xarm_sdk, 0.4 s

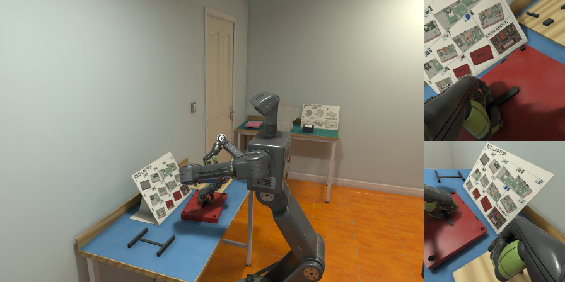R 438 -272 143, -23 29 -93, 79 61 -1, 0, tips 21 44 80, 17 47 124, 6 44 74, -10 40 66, -22 39 60. L 382 -39 29, 1 -4 -100, -100 -7 -1, 2, tips 19 -36 105, 18 -61 106, 6 -45 62, -10 -43 56, -22 -42 51. Base. Camera -201 1395 877, 34 -90 -29, -94 -35 0
right.set_servo_cartesian([438.0, -272.2, 142.8, -179.6, -22.0, 127.4])
right.set_gripper_position(0)
right.move_thumb(21.4, 44.3, 80.3)
right.move_index(17.3, 47.3, 124.4)
right.move_middle(5.8, 43.9, 74.1)
right.move_ring(-10.0, 40.3, 65.9)
right.move_little(-22.3, 38.9, 60.0)
left.set_servo_cartesian([382.0, -39.2, 29.4, -179.6, -2.4, -86.2])
left.set_gripper_position(20)
left.move_thumb(18.7, -35.7, 105.3)
left.move_index(18.2, -61.0, 106.2)
left.move_middle(6.3, -44.8, 62.4)
left.move_ring(-10.0, -43.1, 55.7)
left.move_little(-22.0, -42.1, 50.7)
base.move(0.0, 0.0, 0.0)

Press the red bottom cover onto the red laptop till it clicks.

right.set_servo_cartesian([437.9, -272.1, 142.8, -179.6, -22.0, 127.4])
right.move_thumb(21.3, 44.4, 80.4)
right.move_index(16.6, 48.5, 125.0)
right.move_ring(-10.0, 40.4, 65.9)
left.set_servo_cartesian([378.6, -37.7, 11.5, -179.9, -2.3, -86.2])
left.set_gripper_position(0)
left.move_thumb(17.7, -43.7, 101.8)
left.move_index(19.2, -53.0, 103.8)
left.move_middle(6.3, -44.8, 62.3)
left.move_ring(-10.2, -43.3, 55.6)
left.move_little(-21.5, -41.7, 51.1)
base.move(0.0, -0.1, 0.0)
